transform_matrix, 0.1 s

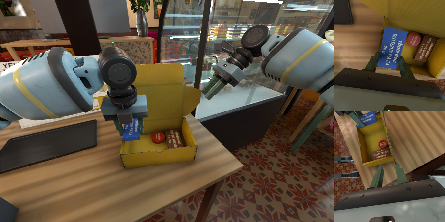R 661 -194 192, -1 60 -80, 100 1 0, 32. L 561 79 121, 13 2 -99, 8 -100 -1, 51. Base. Camera 244 -8 406, 82 -7 -56, -9 -100 0
right matrix: -0.003 1.000 -0.007 0.661 0.802 0.007 0.597 -0.194 0.597 -0.003 -0.802 0.192; gripper: 0.032
left matrix: 0.989 0.076 0.130 0.561 0.073 -0.997 0.024 0.079 0.132 -0.014 -0.991 0.121; gripper: 0.051
base: 0.000 0.000 0.000

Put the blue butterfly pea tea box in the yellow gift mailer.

right matrix: -0.004 1.000 -0.006 0.661 0.802 0.007 0.597 -0.193 0.597 -0.003 -0.802 0.192
left matrix: 0.989 0.066 0.135 0.567 0.065 -0.998 0.012 0.054 0.136 -0.003 -0.991 0.119; gripper: 0.049
